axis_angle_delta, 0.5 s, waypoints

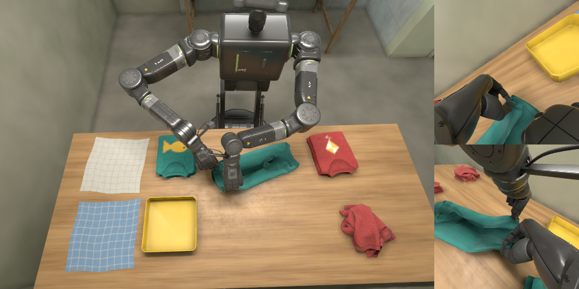R 473 -146 101, -16 36 -92, 92 40 0, 0, tips 15 39 124, 16 55 125, 7 45 63, -10 43 56, -22 42 51. L 577 -101 102, 1 -6 -100, -99 -16 0, 0, tips 16 -39 123, 17 -56 124, 7 -45 63, -10 -43 56, -22 -42 51. Base. Camera 836 -125 1074, -42 -2 -91, -3 100 -1

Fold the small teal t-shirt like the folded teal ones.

right position: -0.9 2.4 3.2; rotation: -0.95 -0.31 -0.01 3.5; gripper: 0.0; thumb: 0.1 0.9 -0.3; index: 0.2 -1.0 -0.3; middle: 0.0 0.0 0.1; ring: 0.0 0.0 0.0; little: 0.0 0.0 0.0
left position: -0.9 2.4 3.2; rotation: -0.99 -0.17 0.01 4.0; thumb: 0.0 -0.6 -0.2; index: 0.1 0.6 -0.2; middle: 0.0 0.0 0.0; ring: 0.0 0.0 0.0; little: 0.0 0.0 0.0
base: 0.0 0.0 0.0
